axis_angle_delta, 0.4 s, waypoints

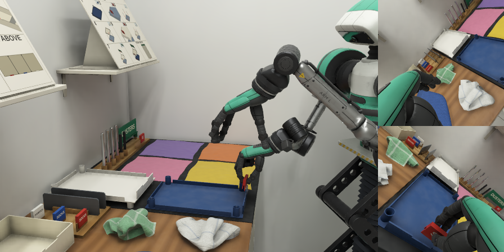R 464 20 86, 20 -8 -98, 91 -34 22, 4, tips 16 36 124, 24 56 125, 6 54 125, -10 43 56, -22 42 51. L 554 288 299, -1 -1 -100, -76 64 0, 96, tips 15 12 123, 21 -106 124, 4 -106 125, -13 -107 122, -28 -104 102. Base. Camera 788 1126 556, -12 -96 -25, -99 13 0

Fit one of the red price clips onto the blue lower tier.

right position: -0.1 0.5 -0.7; rotation: 0.60 0.51 0.61 0.5; gripper: 0.0; thumb: 0.1 1.9 -0.7; index: -0.2 -0.8 -0.3; middle: 0.0 -0.8 -0.4; ring: 0.0 0.0 0.0; little: 0.0 0.0 0.0
left position: 0.0 0.0 0.0
